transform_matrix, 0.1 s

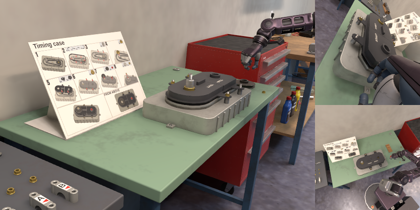R 303 -380 123, 0 1 -100, 59 81 0, 12, tips 14 22 90, 15 57 92, 6 37 62, -8 34 56, -18 33 50. Base. Camera 284 1150 455, 25 -91 -33, -96 -29 7
matrix: -0.808 0.589 0.000 0.303 0.589 0.808 0.006 -0.380 0.004 0.005 -1.000 0.123; gripper: 0.012; thumb: 0.014 0.022 0.090; index: 0.015 0.057 0.092; middle: 0.006 0.037 0.062; ring: -0.008 0.034 0.056; little: -0.018 0.033 0.050
base: 0.000 0.000 0.000

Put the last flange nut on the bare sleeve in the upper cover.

matrix: -0.767 0.641 0.001 0.279 0.641 0.767 0.007 -0.414 0.004 0.006 -1.000 0.096; gripper: 0.013; thumb: 0.014 0.021 0.090; index: 0.014 0.057 0.091; ring: -0.008 0.034 0.055; little: -0.017 0.033 0.050
